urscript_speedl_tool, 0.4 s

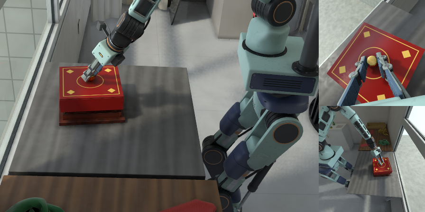R -178 805 1364, -47 81 34, 57 -2 82, 27. Camera 943, 4 56 83, 100 -7 0

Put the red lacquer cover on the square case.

speedl(in_tool([-0.032, -0.002, 0.046, 0.00, 0.00, 0.00]), a=5)
rq_move(255)
